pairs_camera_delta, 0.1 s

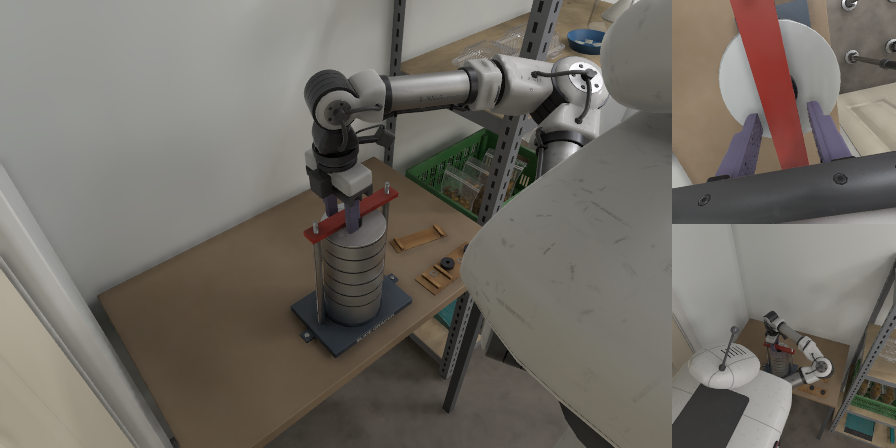R 10 -12 804, 7 71 70, 63 51 -58, 44. Base. Camera 809, -2 -73 -68

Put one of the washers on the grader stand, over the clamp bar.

position x=+0 y=-2 z=-2 rotation rx=+0.1 ry=+0.0 rz=+0.0 | base forward=+0 left=+0 turn_left=+0.0
